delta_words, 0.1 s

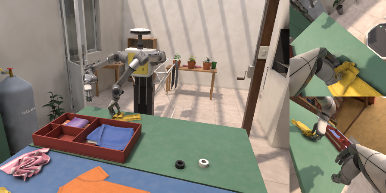R -500 693 1794, 7 97 -25, 25 -26 -93, 40, tips 14 23 134, 25 79 135, 7 79 136, -11 79 131. L -226 770 1639, 42 89 -17, 83 -46 -33, 12, tips 17 -39 132, 24 -66 133, 7 -68 134, -11 -68 131. Base. Camera 1595, 1 34 94, 100 -2 0

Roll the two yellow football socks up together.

R right 0 open 1t500500500i500500500m500500500r500500500 L right 1 tipnear 1 tipright 2 close 12t501482493i499511496m500506498r500502500 B500500500
